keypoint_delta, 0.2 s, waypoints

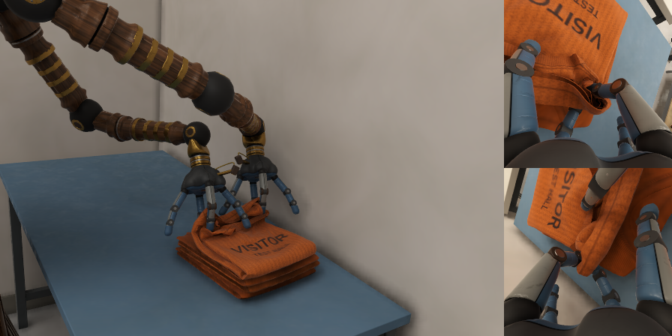R 71 582 1436, 15 81 -57, -20 59 78, 1, tips 0 -13 176, 123 0 175, 1 8 174, -116 0 177. L -80 584 1292, 21 81 -55, 29 -59 -76, 4, tips 0 13 176, 116 0 177, 0 -11 173, -116 0 177. Base. Camera 1489, 2 30 96, 100 -7 0

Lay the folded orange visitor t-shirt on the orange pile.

R498507505498497498501493490t500522484i507500495m500471477r500500500 L498507505499497497502493489t500479485i499500500m500528478r500500500 B500500500
